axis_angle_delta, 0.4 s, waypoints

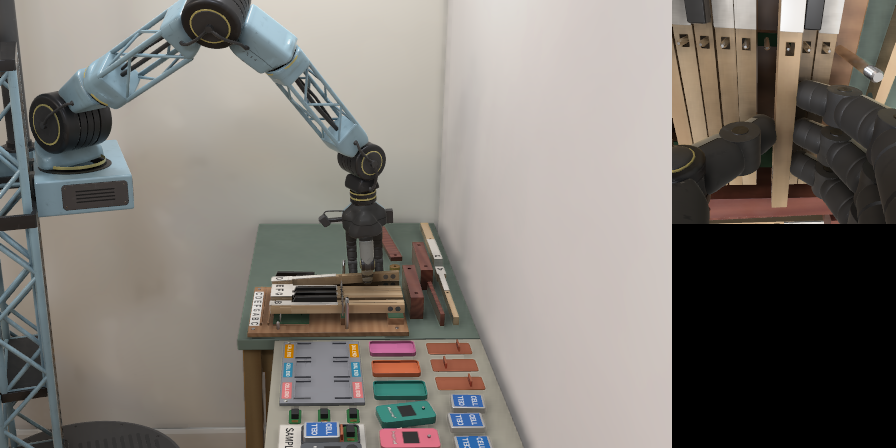R 676 -255 77, 8 6 -100, 28 96 8, 7, tips 0 -16 175, 30 15 178, 0 14 178, -30 14 178. Camera 5 -2009 833, 30 90 -32, 95 -32 0

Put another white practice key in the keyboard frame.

position: 0.0 0.0 0.1; rotation: 0.34 0.94 -0.07 0.7; gripper: 1.0; thumb: 0.0 -0.1 0.0; index: 0.0 0.1 0.0; middle: 0.0 0.1 0.0; ring: 0.0 0.1 0.0
